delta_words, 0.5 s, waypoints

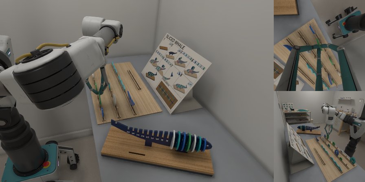R -148 479 641, -1 100 0, -75 0 66, 1, tips 0 -7 198, 7 5 199, -5 1 198. Base. Camera 1429, 3 59 81, 100 -5 0

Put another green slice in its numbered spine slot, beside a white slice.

R right 28 up 119 near 24 cw 2 open 1t500509497i484487492m513499495 B500500500
